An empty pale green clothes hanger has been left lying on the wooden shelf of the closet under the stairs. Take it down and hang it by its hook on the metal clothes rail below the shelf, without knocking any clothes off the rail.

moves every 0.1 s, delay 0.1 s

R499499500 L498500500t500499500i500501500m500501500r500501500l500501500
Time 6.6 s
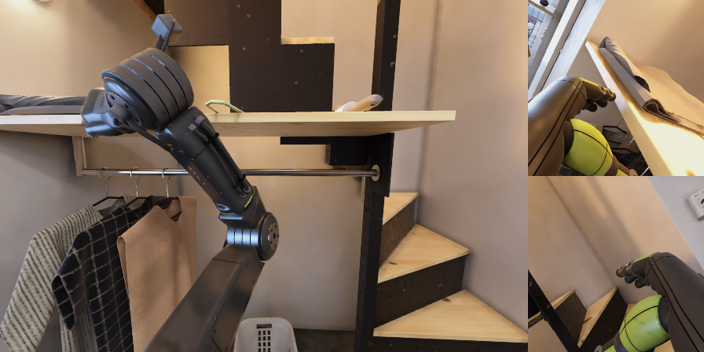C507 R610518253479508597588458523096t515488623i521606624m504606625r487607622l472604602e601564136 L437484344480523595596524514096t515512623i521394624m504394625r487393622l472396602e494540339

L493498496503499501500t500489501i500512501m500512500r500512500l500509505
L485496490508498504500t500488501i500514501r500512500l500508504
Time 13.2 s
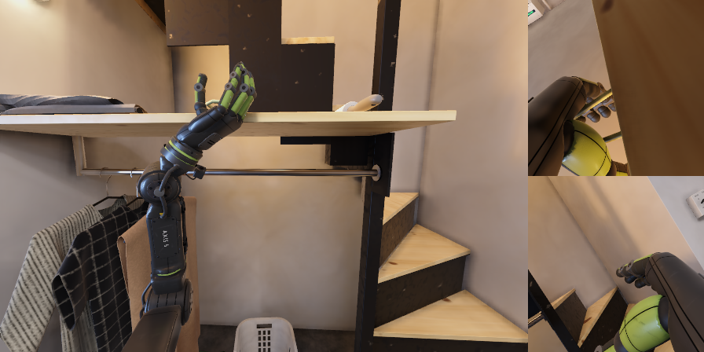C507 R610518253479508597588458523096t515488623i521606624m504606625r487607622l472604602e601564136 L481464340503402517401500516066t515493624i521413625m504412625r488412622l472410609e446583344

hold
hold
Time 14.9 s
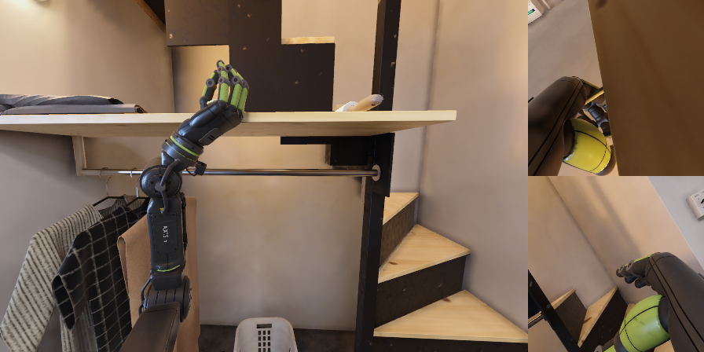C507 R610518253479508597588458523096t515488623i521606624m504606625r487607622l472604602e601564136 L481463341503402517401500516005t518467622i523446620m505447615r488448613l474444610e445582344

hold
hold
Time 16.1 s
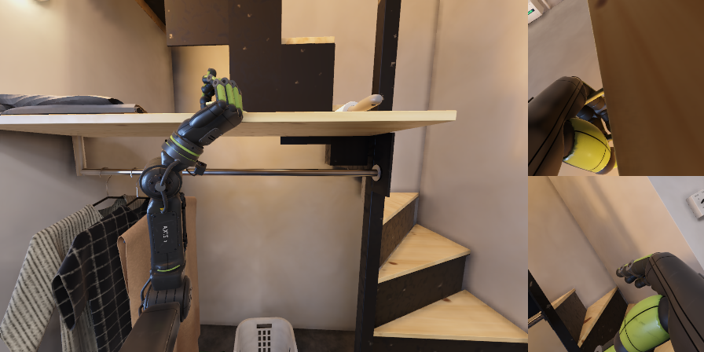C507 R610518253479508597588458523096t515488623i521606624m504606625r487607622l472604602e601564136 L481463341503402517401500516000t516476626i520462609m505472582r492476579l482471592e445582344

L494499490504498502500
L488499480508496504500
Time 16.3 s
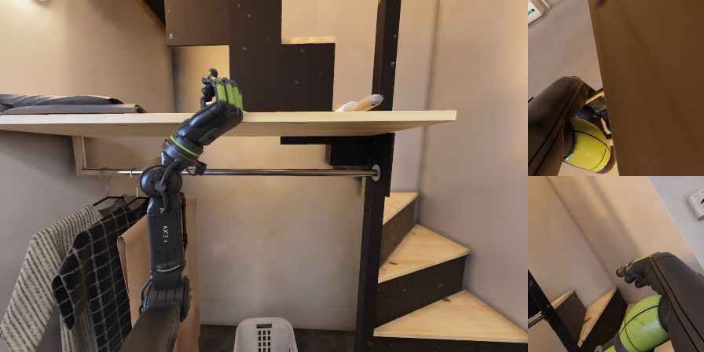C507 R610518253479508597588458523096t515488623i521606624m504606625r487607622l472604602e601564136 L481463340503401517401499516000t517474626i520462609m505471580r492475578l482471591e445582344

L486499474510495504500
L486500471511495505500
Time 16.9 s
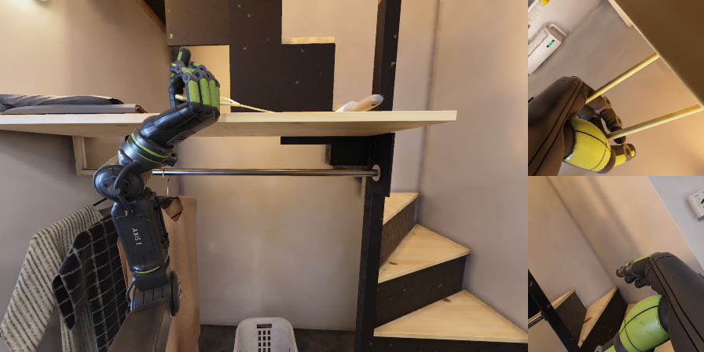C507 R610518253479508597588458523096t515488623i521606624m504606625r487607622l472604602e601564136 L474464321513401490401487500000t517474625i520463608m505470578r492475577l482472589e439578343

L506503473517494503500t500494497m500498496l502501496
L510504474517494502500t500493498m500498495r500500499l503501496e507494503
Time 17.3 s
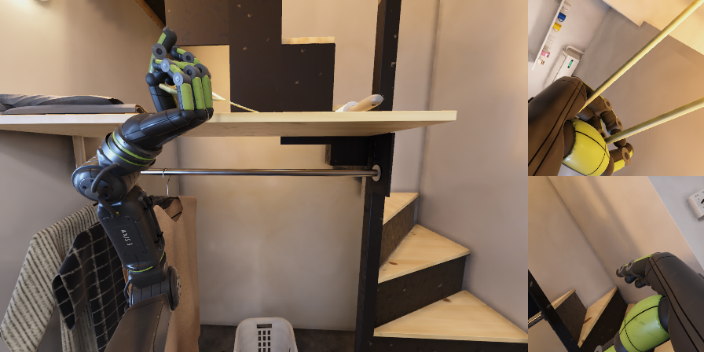C507 R610518253479508597588458523096t515488623i521606624m504606625r487607622l472604602e601564136 L477465310519406470402484489000t516472622i520466606m505468573r492475576l482473586e440576343

L524509478518497501500
L527511479518497500500i500502499m500498496l502500496
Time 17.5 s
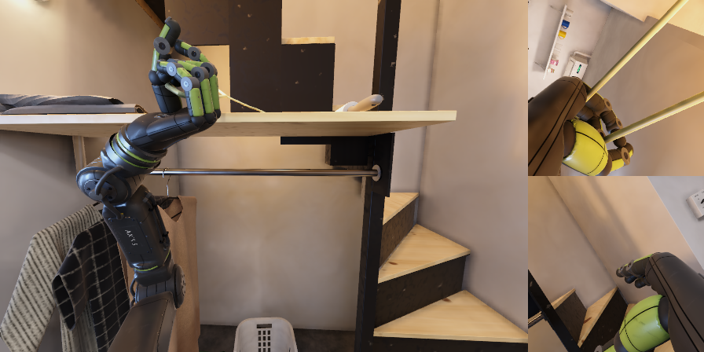C507 R610518253479508597588458523096t515488623i521606624m504606625r487607622l472604602e601564136 L481467304521411459402485484000t516472623i520466607m505467572r492475576l482473584e442576344

L531514481518498499500
L534516482518499499500i500503498l502500496
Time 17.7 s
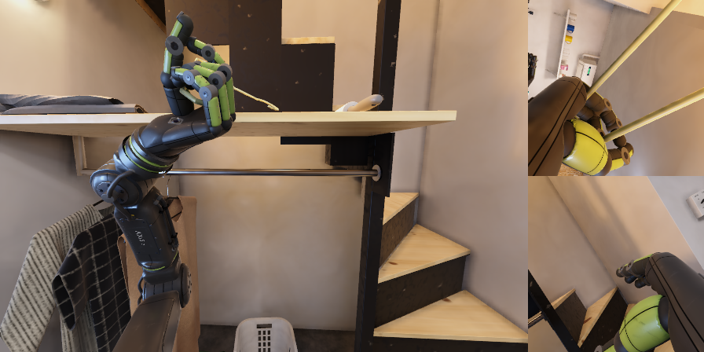C507 R610518253479508597588458523096t515488623i521606624m504606625r487607622l472604602e601564136 L487470299522418448403487480000t516472624i520466607m505466572r492475576l482473583e446576345

L537520483517501498500l503500496
L539524485517501498500t500493499l503500496
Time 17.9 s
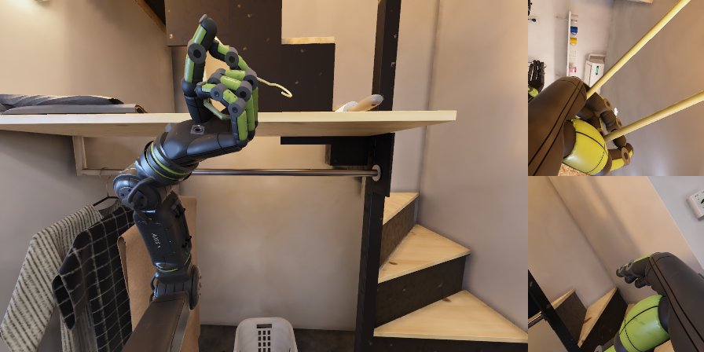C507 R610518253479508597588458523096t515488623i521606624m504606625r487607622l472604602e601564136 L496475294521427435403492477000t516472624i520466607m505465570r492475575l482473581e456578347

L539527486516502498500i500503498l502500496
L536530487514503498500
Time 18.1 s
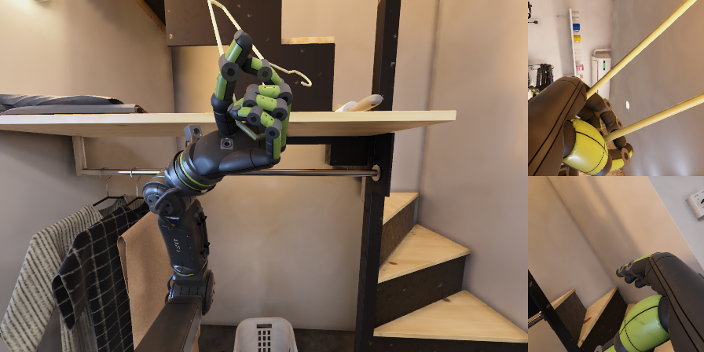C507 R610518253479508597588458523096t515488623i521606624m504606625r487607622l472604602e601564136 L505481290519436426402497478000t516472624i520466607m505465570r492475575l482473579e464582347

L533534490513503498500
L531536492512503498500
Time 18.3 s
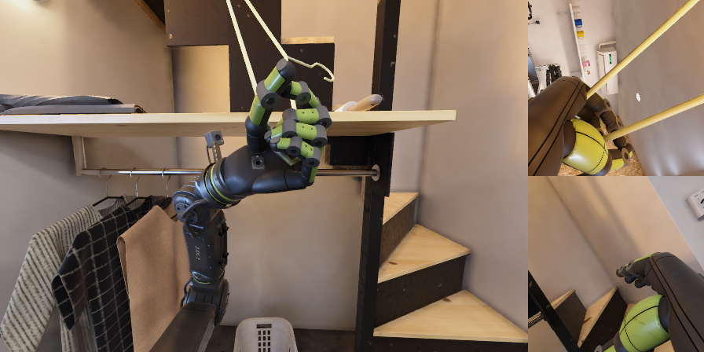C507 R610518253479508597588458523096t515488623i521606624m504606625r487607622l472604602e601564136 L511487288516441421402500480000t516472624i520467607m505465570r492475575l482473577e468585346

L527538493510504498500
L523539495509505498500
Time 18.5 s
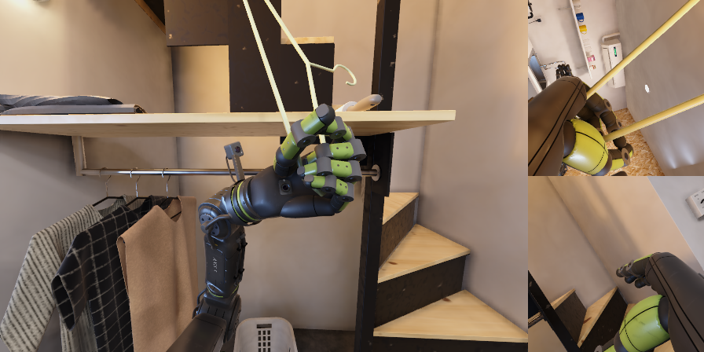C507 R610518253479508597588458523096t515488623i521606624m504606625r487607622l472604602e600564136 L518495286513448415402503483000t516472624i520467607m505464570r492475575l482473577e475593344

L518536497508505498500
L513530498506504498500r500500499l502499496
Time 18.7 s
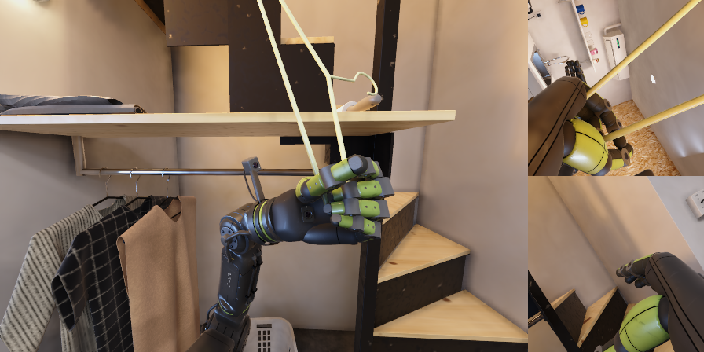C507 R610518253479508597588458523096t515488623i521606624m504606625r487607622l472604602e600564136 L524504285509454412401505487000t516472624i520467607m505464570r492475575l482473577e480602340

L506517498504502498500r500499498
L500505499i500503498r500499498l502499496
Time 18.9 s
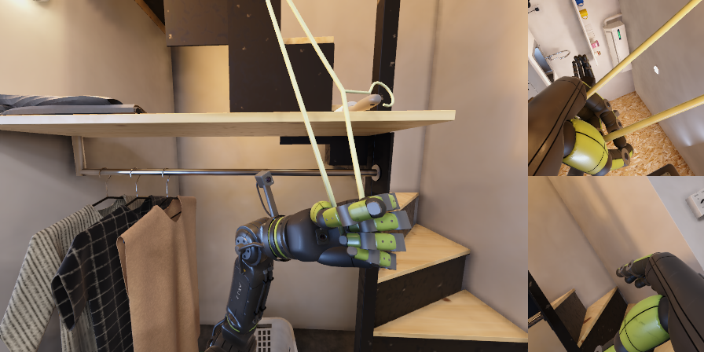C507 R610518253479508597588458523096t515488623i521606624m504606625r487607622l472604602e600564136 L527513284504458409401508491000t516472624i520467607m505464570r492475574l482473575e483609335

Lr500499498l502499496
Ll502499496
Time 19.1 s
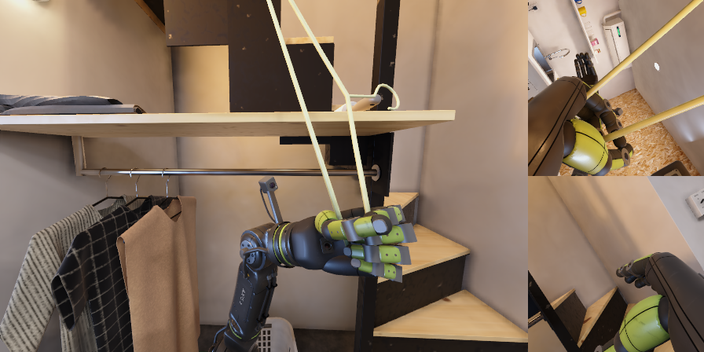C507 R610518253479508597588458523096t515488623i521606624m504606625r487607622l472604602e600564136 L527513284504459409401509492000t516472624i520467607m505464570r492474572l482473573e483610335

Lr500500498l502499496
hold
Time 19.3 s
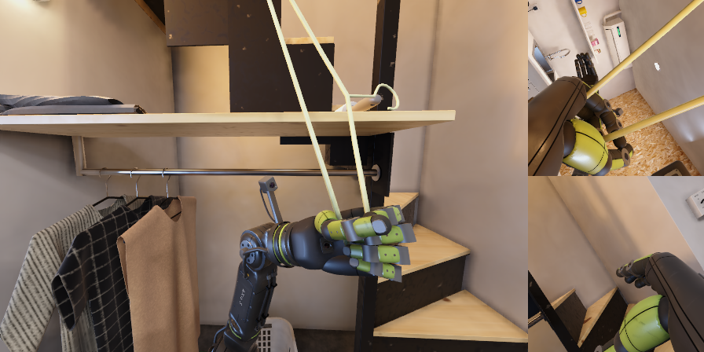C507 R610518253479508597588458523096t515488623i521606624m504606625r487607622l472604602e600564136 L527513284504459409401509492000t515473624i520467607m505464570r493474571l482472571e483610335

hold
L498499501
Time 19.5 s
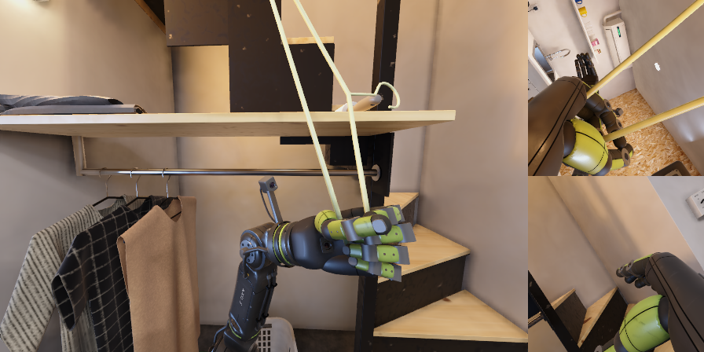C507 R610518253479508597588458523096t515488623i521606624m504606625r487607622l472604602e600564136 L527513284504459409401509491000t515473624i520467607m505464569r493474570l482472570e483609335

hold
hold
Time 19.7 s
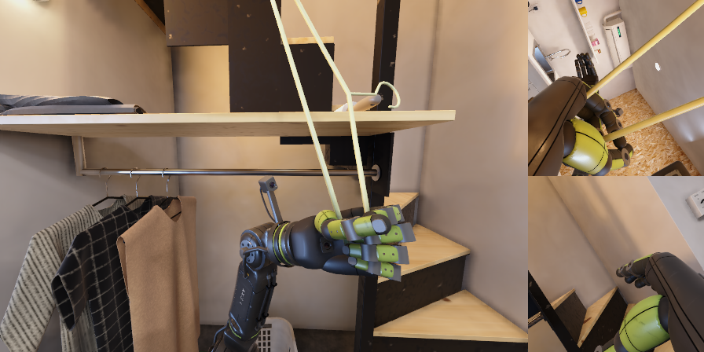C507 R610518253479508597588458523096t515488623i521606624m504606625r487607622l472604602e600564136 L527513284504459409401509491000t515473624i520467607m505464569r493474570l482472569e483609335

hold
L504513497503502499500
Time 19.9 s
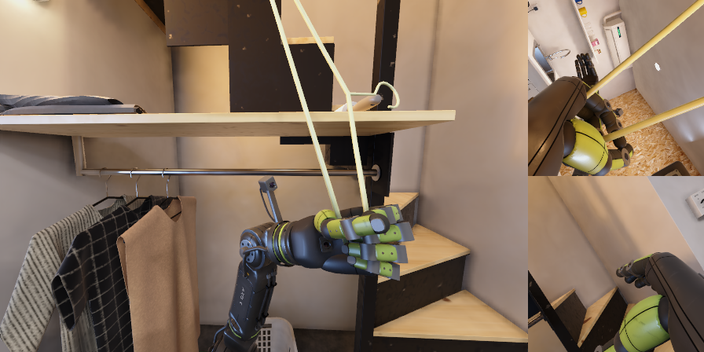C507 R610518253479508597588458523096t515488623i521606624m504606625r487607622l472604602e600564136 L527513284504459409401509491000t515473624i520467607m505464569r493474570l482472569e483609335

L511529495506504498500
L513540494508505498500
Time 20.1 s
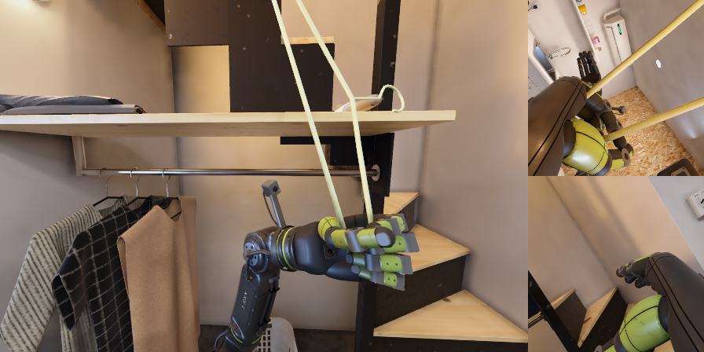C507 R610518253479508597588458523096t515488623i521606624m504606625r487607622l472604602e601564136 L530520283501463407401510495000t515473624i520467607m505464569r493474570l482472569e485614331

L510545494509506497500
L503547495508508496500
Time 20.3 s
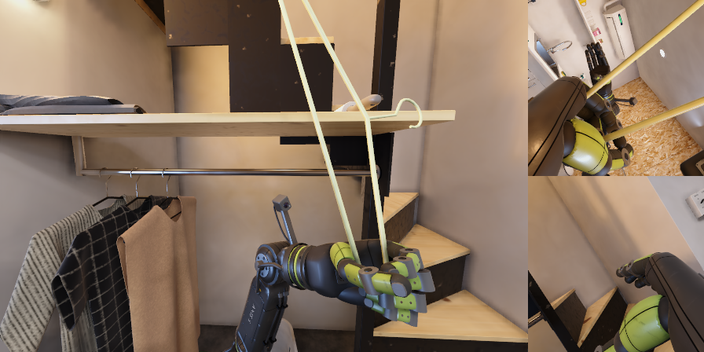C507 R610518253479508597588458523096t515488623i521606624m504606625r487607622l472604602e600564136 L532527282498467406401512498000t515473624i520467607m505464569r493474570l482472569e485618328

L495548497506510496500
L484546499504511495500
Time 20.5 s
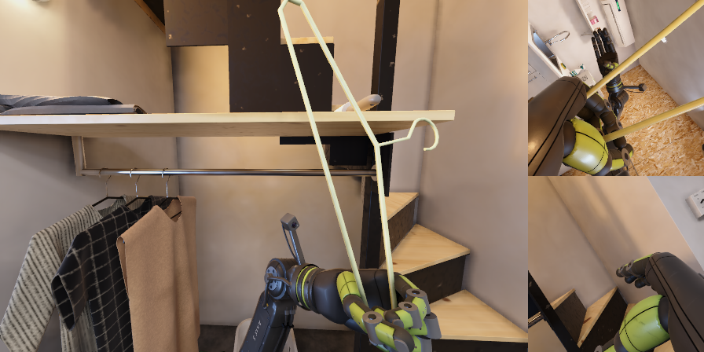C507 R610518253479508597588458523096t515488623i521606624m504606625r487607622l472604602e600564136 L532538281490472404401514506000t515473624i520467607m505464569r493474570l482472569e484625321

L475542502503512494500
L467535505501512492500
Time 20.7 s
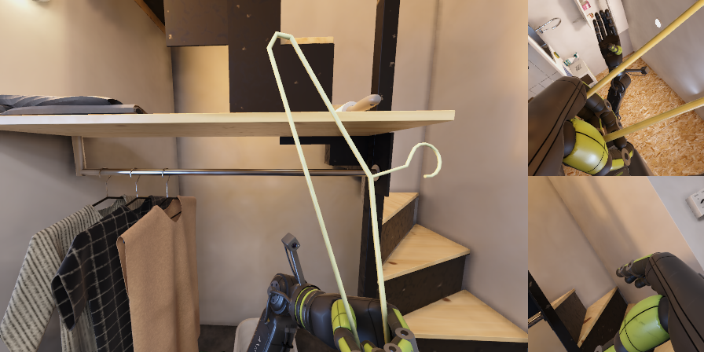C507 R610518253479508597588458523096t515488623i521606624m504606625r487607622l472604602e600564136 L526551282479475406403519517000t515473624i520467607m505464569r493474570l482472569e479634311

L461530507499512491500
L457524510497512491500
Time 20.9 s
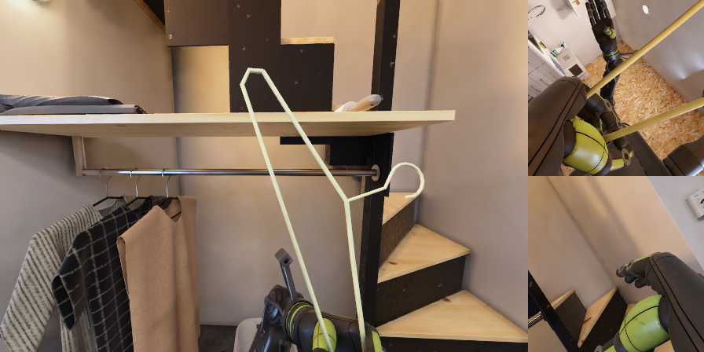C507 R610518253479508597588458523096t515488623i521606624m504606625r487607622l472604602e600564136 L520556283471476407406524523000t515473624i520467607m505464569r493474570l482472569e477636308

L455519513495513491500
L455515516494513491500
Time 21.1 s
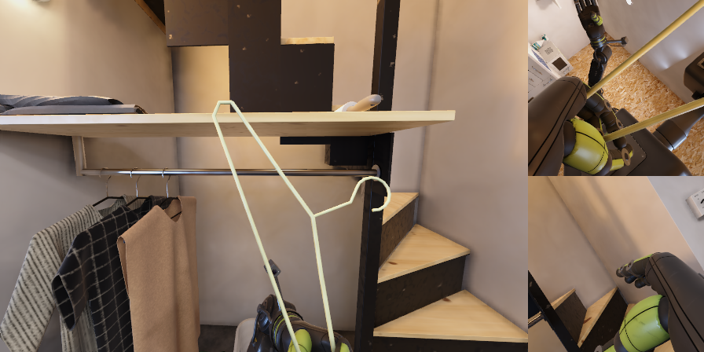C507 R610518253479508597588458523096t515488623i521606624m504606625r487607622l472604602e600564136 L508562286459475412411533532000t515473624i520467607m505464569r493474570l482472569e471641300

L455512518492512491500
L455509520491512490500e483504490
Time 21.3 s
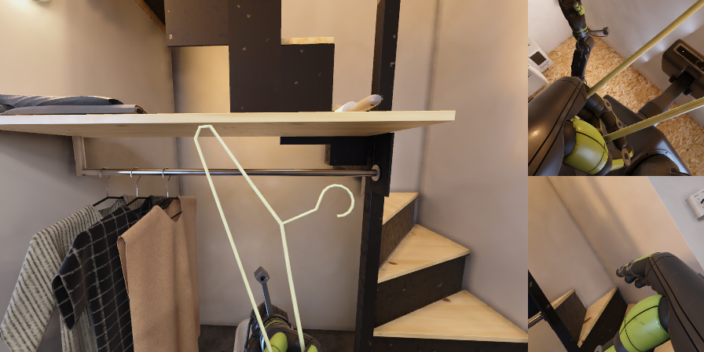C507 R610518253479508597588458523096t515488623i521606624m504606625r487607622l472604602e601564136 L500565289452473416415539536000t515473624i520467607m505464569r493474570l482472569e469642298

L455506522491513490500e483502494
L457504525491513491500e489501495
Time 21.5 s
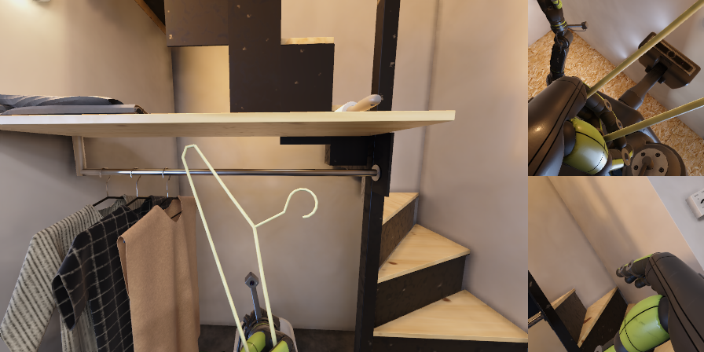C507 R610518253479508597588458523096t515488623i521606624m504606625r487607622l472604602e601564136 L487567295441471425424550541000t515473624i520467607m505464569r493474570l482472569e464643294

L460503527490513491500e494501495
L464502529490513491500e496500498
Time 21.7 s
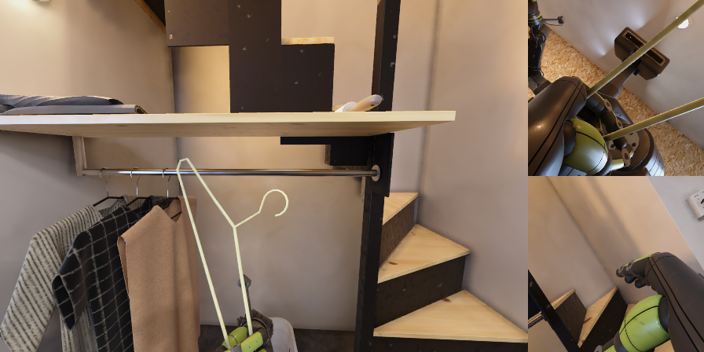C507 R610518253479508597588458523096t515488623i521606624m504606625r487607622l472604602e601564136 L478568301432470433431558543000t515473624i520467607m505464569r493474570l482472569e462643292

L466502531490513491500e499500501
L469501533490512490500e502499504
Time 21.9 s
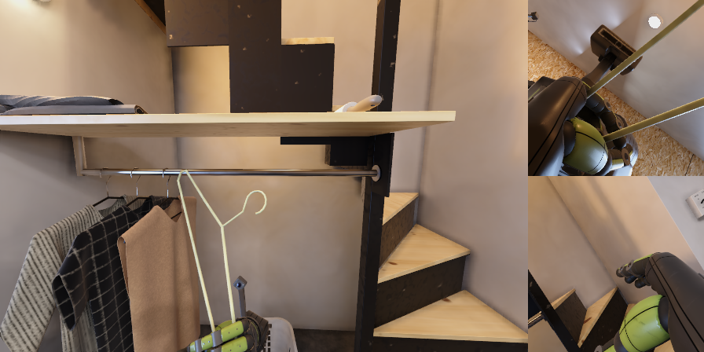C507 R610518253479508597588458523096t515488623i521606624m504606625r487607622l472604602e601564136 L472569306426470440437564544000t515473624i520467607m505464569r493474570l482472569e461643292

L472500534490512490500e504498506
L475498535491512490500e507497509
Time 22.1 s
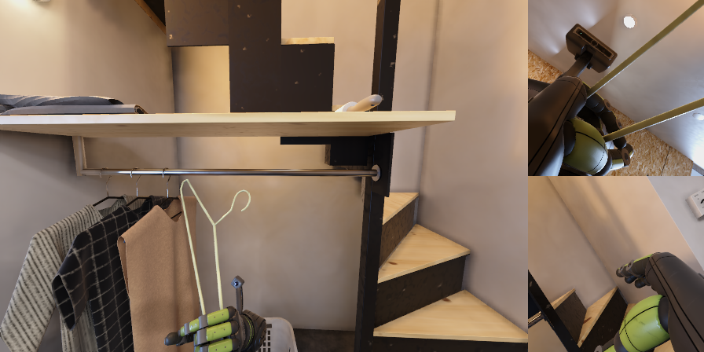C507 R610518253479508597588458523096t515488623i521606624m504606625r487607622l472604602e601564136 L465569314419472448446572543000t515473624i520467607m505464569r493474570l482472569e461643292

L478498536491512489500e509497511
L482498537491513489500
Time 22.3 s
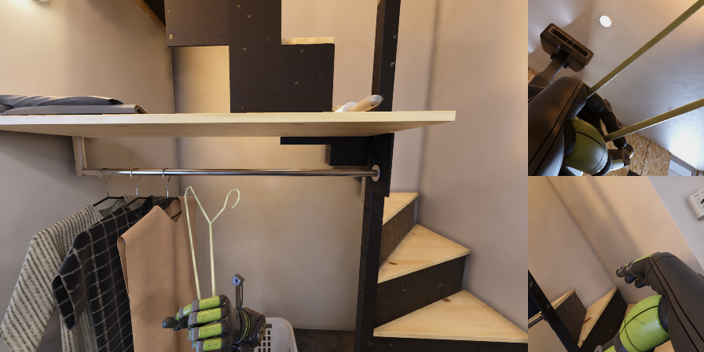C507 R610518253479508597588458523096t515488623i521606624m504606625r487607622l472604602e601564136 L459570323412476459459581542000t515473624i520467607m505464569r493474570l482472569e463642295

L485498538492513489500
L488498538492512489500
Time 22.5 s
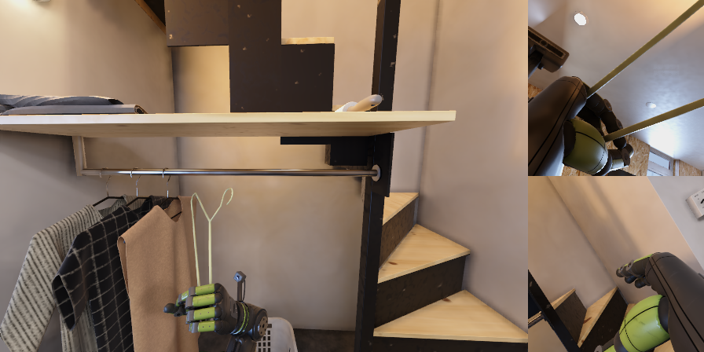C507 R610518253479508597588458523096t515488623i521606624m504606625r487607622l472604602e601564136 L455570332407482469470587539000t515473624i520467607m505464569r493474570l482472569e467642298

L490497538492512489500
L493497537493512488500e518492516
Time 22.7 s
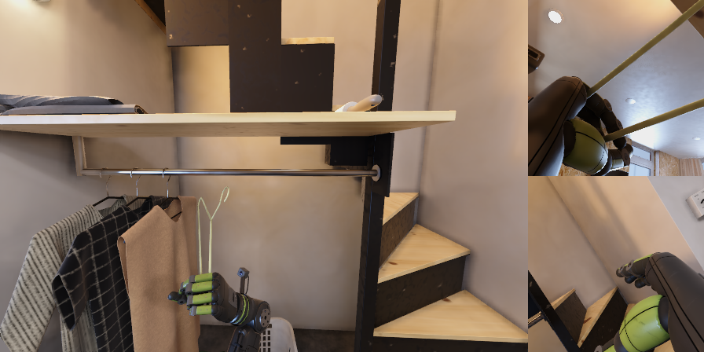C507 R610518253479508597588458523096t515488623i521606624m504606625r487607622l472604602e601564136 L453570341403488478480591535000t515473624i520467607m505464569r493474570l482472569e471640300

L496498537493512487500e519491516
L499498537493513488500
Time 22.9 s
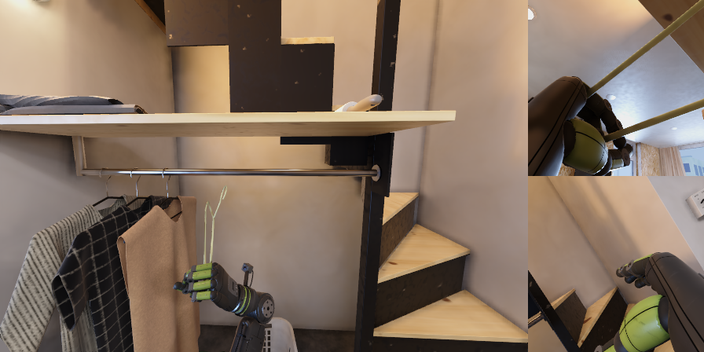C507 R610518253479508597588458523096t515488623i521606624m504606625r487607622l472604602e601564136 L452571349401497486492595531000t515473624i520467607m505464569r493474570l482472569e474638304

L502498536494513488500e518489516
L505498535495512488500e518487517
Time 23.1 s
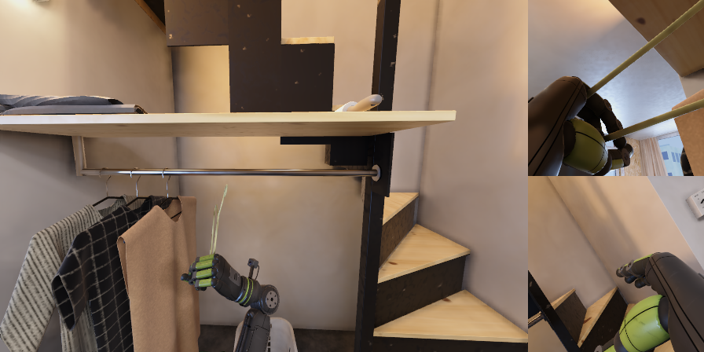C507 R610518253479508597588458523096t515488623i521606624m504606625r487607622l472604602e600564136 L452571357400505496504596526000t515473624i520467607m505464569r493474570l482472569e479636307

L506498534495512488500e521487515
L507499530495511489500e522487511
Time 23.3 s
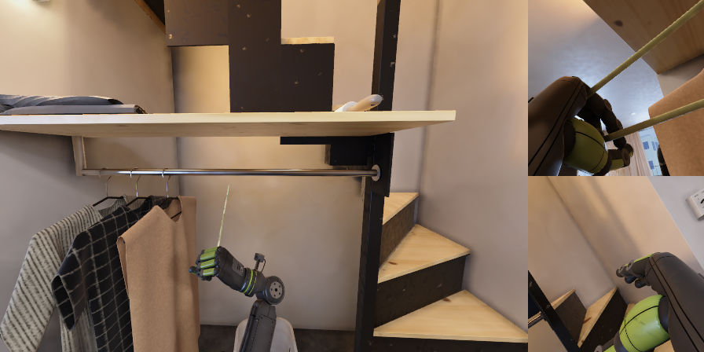C507 R610518253479508597588458523096t515488623i521606624m504606625r487607622l472604602e600564136 L453571363401512501512597523000t515473624i520467607m505464569r493474570l482472569e481635309

L508499525495510490500e514488511
L508499521496509491500e504490512
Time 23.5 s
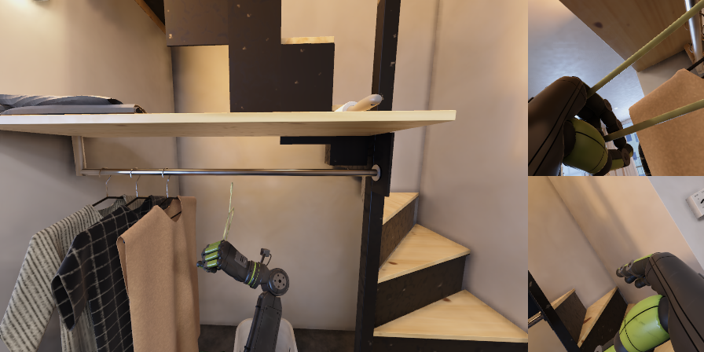C507 R610518253479508597588458523096t515488623i521606624m504606625r487607622l472604602e600564136 L455572370402520508522596518000t515473624i520467607m505464569r493474570l482472569e485632312

L506499516498507493500e503493510
L502500508
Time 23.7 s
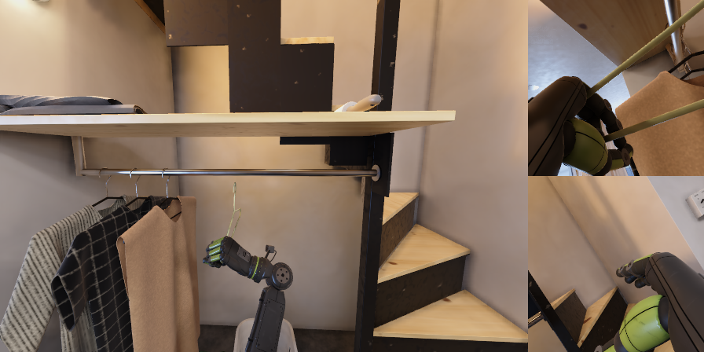C507 R610518253479508597588458523096t515488623i521606624m504606625r487607622l472604602e600564136 L457572375405527514528595513000t515473624i520467607m505464569r493474570l482472569e486629314

L500499502500501499500
hold
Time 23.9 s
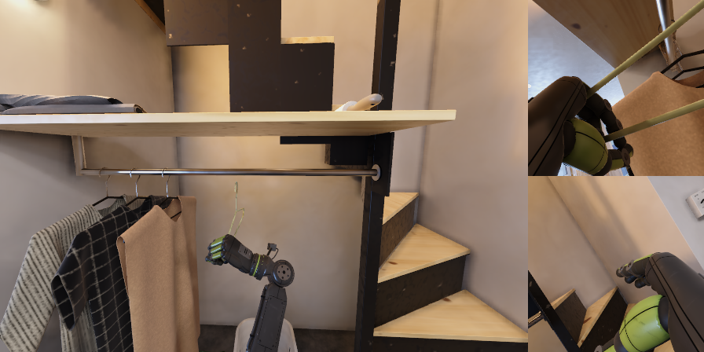C507 R610518253479508597588458523096t515488623i521606624m504606625r487607622l472604602e600564136 L458572376405528515530594512000t515473624i520467607m505464569r493474570l482472569e487628316

hold
hold
hold
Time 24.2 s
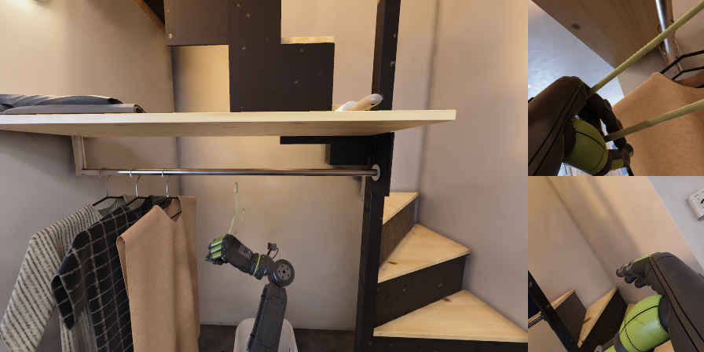C507 R610518253479508597588458523096t515488623i521606624m504606625r487607622l472604602e600564136 L458572376405529515530594512000t515473624i520467607m505464569r493474570l482472569e487628316

L498500499
hold
hold
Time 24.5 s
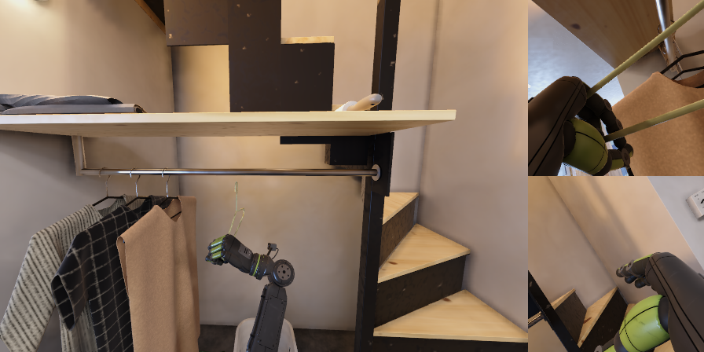C507 R610518253479508597588458523096t515488623i521606624m504606625r487607622l472604602e600564136 L458572376405528515530594512000t515473624i520467607m505464569r493474570l482472569e487628316

L499499499
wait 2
L498491510501501499500
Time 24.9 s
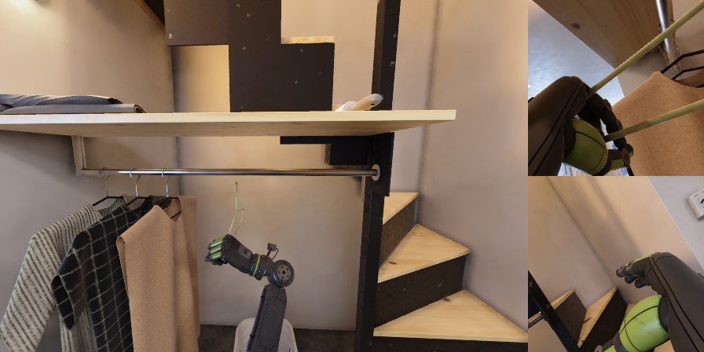C507 R610518253479508597588458523096t515488623i521606624m504606625r487607622l472604602e600564136 L458572376405528515530594512000t515473624i520467607m505464569r493474570l482472569e487628315

L497482519501502499500
L497474516
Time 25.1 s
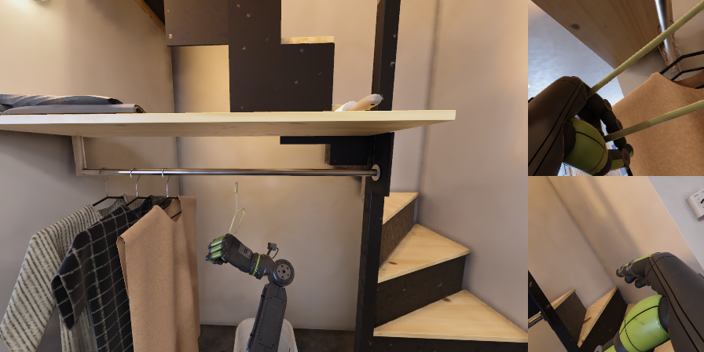C507 R610518253479508597588458523096t515488623i521606624m504606625r487607622l472604602e600564136 L458571378406529516531594513000t515473624i520467607m505464569r493474570l482472569e488627317

L498470508
L499470502501501500500
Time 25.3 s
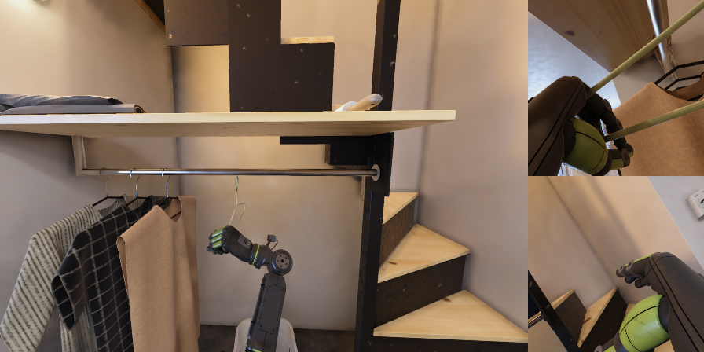C507 R610518253479508597588458523096t515488623i521606624m504606625r487607622l472604602e601564136 L457564382406529517531594512000t515473624i520467607m505464569r493474570l482472569e490621322

L499474499
L499477499e502489509
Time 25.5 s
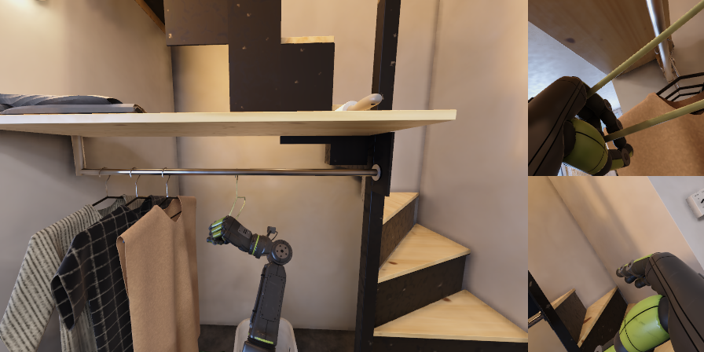C507 R610518253479508597588458523096t515488623i521606624m504606625r487607622l472604602e600564136 L457559383406529517531594513000t515473624i520467607m505464569r493474570l482472569e491620324

L499480498e501489508
L498481497e503490506
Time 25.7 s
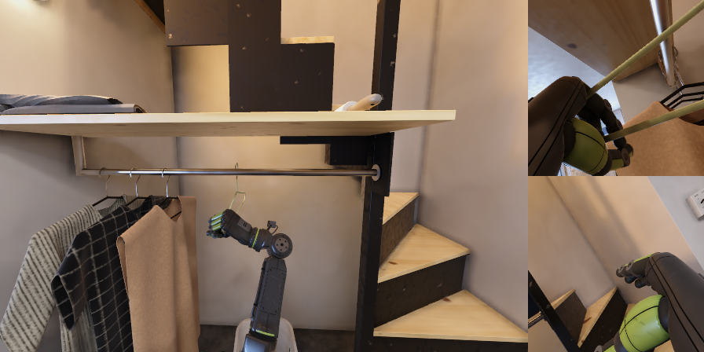C507 R610518253479508597588458523096t515488623i521606624m504606625r487607622l472604602e600564136 L457554383406529518531594513000t515473624i520467607m505464569r493474570l482472569e492617326

L498483495e504492505
L498490491e502499501
